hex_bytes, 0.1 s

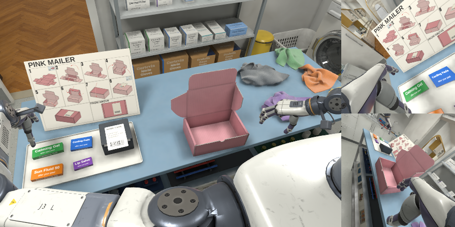R 399 692 580, -16 99 7, -89 -17 42, 80, tips 15 -1 124, 23 95 125, 6 95 125, -10 40 66, -21 39 59. L -487 685 538, 1 100 -2, 34 -2 -94, 96, tips 15 12 123, 24 -105 124, 6 -106 125, -10 -40 66, -21 -39 59. Base. Camera 833, 1 74 68, 100 -1 0

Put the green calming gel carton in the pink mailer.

80080080080080080029B8008008008008008008008008008008008008008008008087F48B48187F17FF3018007B380080085A80080084D800800800800800800800800800800
